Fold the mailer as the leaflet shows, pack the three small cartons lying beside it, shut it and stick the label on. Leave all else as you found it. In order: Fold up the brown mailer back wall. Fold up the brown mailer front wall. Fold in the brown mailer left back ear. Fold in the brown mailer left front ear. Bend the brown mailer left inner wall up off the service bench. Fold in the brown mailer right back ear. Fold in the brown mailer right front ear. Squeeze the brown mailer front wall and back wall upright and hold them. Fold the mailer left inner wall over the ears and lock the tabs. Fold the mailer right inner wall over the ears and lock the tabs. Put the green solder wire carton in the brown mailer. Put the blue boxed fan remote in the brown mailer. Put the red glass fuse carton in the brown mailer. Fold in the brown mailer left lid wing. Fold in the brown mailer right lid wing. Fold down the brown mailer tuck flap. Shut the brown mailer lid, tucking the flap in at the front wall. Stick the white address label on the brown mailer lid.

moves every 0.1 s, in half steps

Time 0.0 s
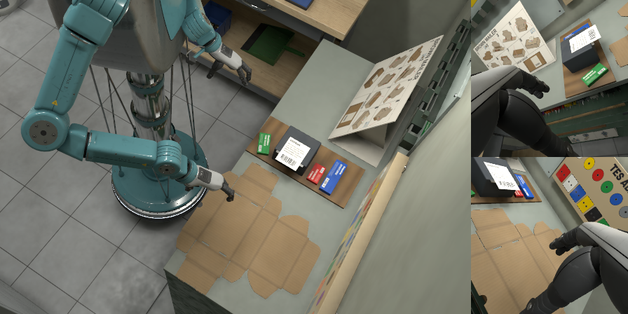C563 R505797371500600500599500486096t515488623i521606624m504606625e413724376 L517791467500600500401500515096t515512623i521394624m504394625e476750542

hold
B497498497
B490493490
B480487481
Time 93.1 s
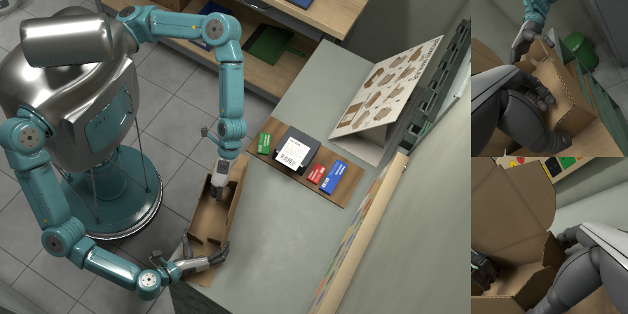C563 R505836350529527592595500470096t516482619i521612620m505612622e404822344 L513832392503600500519499598047t515486624i521424625m504424625e510744474

L515408526t501493500
L511408528t500497500
L507442517t500501500
L501480506t499503500
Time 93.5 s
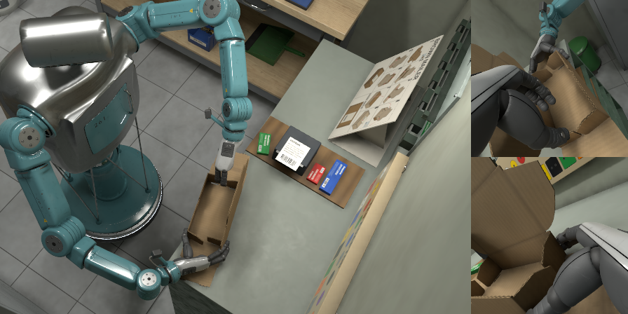C563 R505836350529527592595499470096t515482619i521612620m505612622e404822345 L515815397503600500519500598041t516480624i521424625m504424625e508735482

hold
hold
Rt498513503i500488504 Lt500501500
hold
hold
L500500500
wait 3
R496504499500506502500 L502496500504498497500
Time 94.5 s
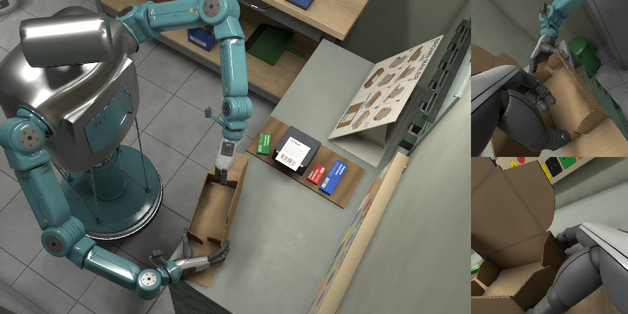C563 R505836350529527592595500470096t516482619i522612620m505612622e404822344 L515815397503600500519499598044t515483624i521424625m504424625e508735482

R490504500500510502500 L504492499506496497500
R484504499500510500500 L502492500
R484504499500510500500
R486504501500512502500
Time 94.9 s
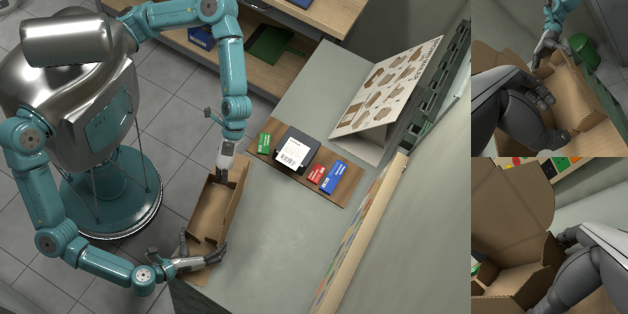C563 R503836350535528590593500464096t516482620i522612620m505612622e398824344 L516814397505600503517497598044t515483624i521424625m504424625e506732481

R484504501500512502500
R484504499500512500500
R484504499500512500500
R486504499500512500500e465502496
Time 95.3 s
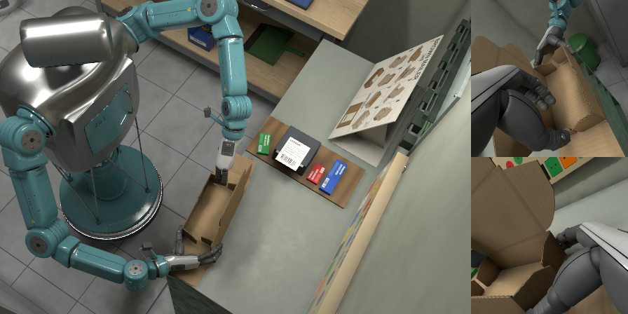C563 R500836351542528586590500456096t516482620i522612620m505612622e390826345 L516814397504600502518497598044t515483624i521424625m504424625e506733481

R486504501500512502500 Le505506503
R484504501500512502500t498512503i498489504m499491502
R484504501500510500500
R484504501500510500500
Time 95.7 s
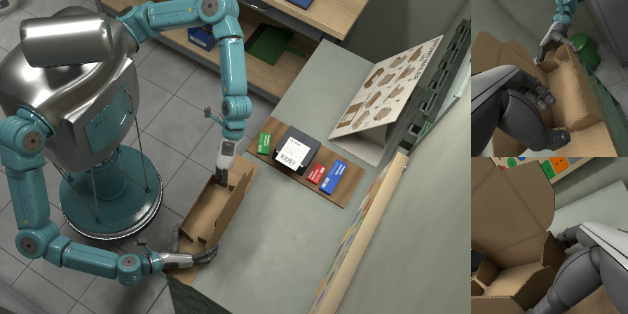C563 R497836351549528583586500450096t516482620i522613620m505612622e384826344 L516814397505600503518497598044t515483624i521424625m504424625e507733482

R486504501500510502500
R490504500500508502500
hold
hold
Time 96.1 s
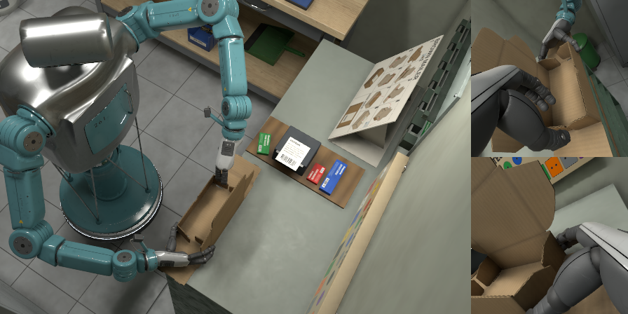C563 R496836351553528580584499445096t516483620i522613620m505612622e380826344 L516814397505600502518497598044t515483624i521424625m504424625e507733482

hold
hold
L495502497498502500500
L489504494494506503500
L482504489491510506500e509514506
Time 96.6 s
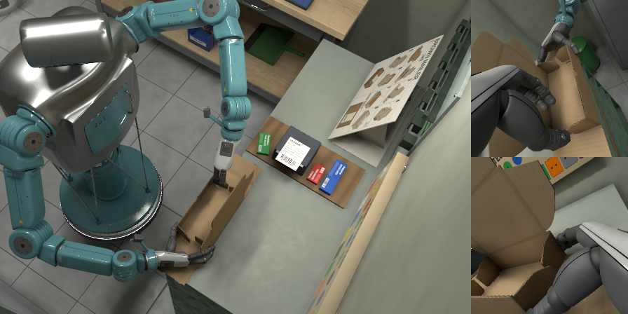C563 R496836351553528580584499445096t516483620i522613620m505612622e380826344 L514814396503600500520500598044t515483624i521424625m504424625e508734482

L475504484485512507500e512518508
L468504482481516508500e516526509
L463504478477518508500e521536512
L461500477471516507500e522540522
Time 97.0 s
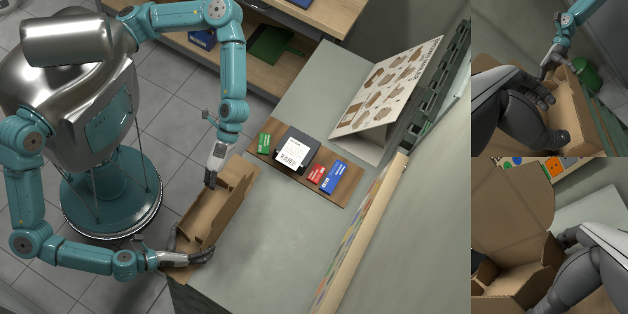C563 R496836351553528580584499445096t516483620i521613620m505612622e380826344 L507814391497599485531515594044t515483624i521424625m504424625e511739484

L463494476467516506500e523544524
L467490478464514505500e525552526
L474486478462510503500e524558530
L482484481460506501500e522564532
